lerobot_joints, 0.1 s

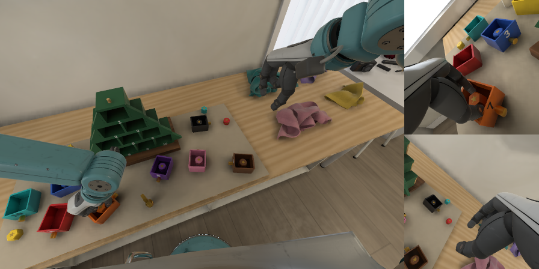R joints 86 53 -49 138 71 -103 64, 417 -192 1073, 0 0 -100, 99 17 0, 19, tips 15 23 125, 15 70 126, 6 43 74. L joints 94 42 -124 130 75 -99 -159, 296 279 804, 0 -1 -100, 28 -96 0, 13, tips 15 -28 124, 15 -67 125, 7 -44 66. Torso joints 269. Base. Camera 156 -8 1314, 59 -7 -81, -12 -99 0
{"right_j1.pos": 85.7, "right_j2.pos": 53.2, "right_j3.pos": -49.2, "right_j4.pos": 138.4, "right_j5.pos": 71.1, "right_j6.pos": -102.7, "right_j7.pos": 63.9, "right_grip.pos": 20, "right_thumb_x.pos": 15.3, "right_thumb_y.pos": 22.6, "right_thumb_z.pos": 125.0, "right_index_x.pos": 15.5, "right_index_y.pos": 70.2, "right_index_z.pos": 125.5, "right_middle_x.pos": 6.1, "right_middle_y.pos": 43.4, "right_middle_z.pos": 73.9, "left_j1.pos": 94.1, "left_j2.pos": 41.5, "left_j3.pos": -124.5, "left_j4.pos": 130.4, "left_j5.pos": 74.5, "left_j6.pos": -99.1, "left_j7.pos": -158.9, "left_grip.pos": 13, "left_thumb_x.pos": 14.7, "left_thumb_y.pos": -27.5, "left_thumb_z.pos": 124.2, "left_index_x.pos": 15.2, "left_index_y.pos": -66.6, "left_index_z.pos": 125.5, "left_middle_x.pos": 6.6, "left_middle_y.pos": -44.0, "left_middle_z.pos": 66.0, "t1.pos": 268.7, "forward.pos": 0.0, "left.pos": 0.0, "turn_left.pos": 0.0}

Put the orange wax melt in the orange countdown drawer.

{"right_j1.pos": 85.7, "right_j2.pos": 53.3, "right_j3.pos": -49.2, "right_j4.pos": 138.4, "right_j5.pos": 71.1, "right_j6.pos": -102.7, "right_j7.pos": 63.9, "right_grip.pos": 20, "right_thumb_x.pos": 14.6, "right_thumb_y.pos": 22.8, "right_thumb_z.pos": 125.0, "right_index_x.pos": 15.3, "right_index_y.pos": 69.9, "right_index_z.pos": 125.6, "right_middle_x.pos": 5.8, "right_middle_y.pos": 43.5, "right_middle_z.pos": 73.9, "left_j1.pos": 94.5, "left_j2.pos": 41.7, "left_j3.pos": -124.2, "left_j4.pos": 130.9, "left_j5.pos": 75.0, "left_j6.pos": -99.4, "left_j7.pos": -158.9, "left_grip.pos": 16, "left_thumb_x.pos": 14.7, "left_thumb_y.pos": -25.0, "left_thumb_z.pos": 124.3, "left_index_x.pos": 15.2, "left_index_y.pos": -68.0, "left_index_z.pos": 125.5, "left_middle_x.pos": 6.6, "left_middle_y.pos": -44.1, "left_middle_z.pos": 66.4, "t1.pos": 268.7, "forward.pos": 0.0, "left.pos": 0.0, "turn_left.pos": 0.0}
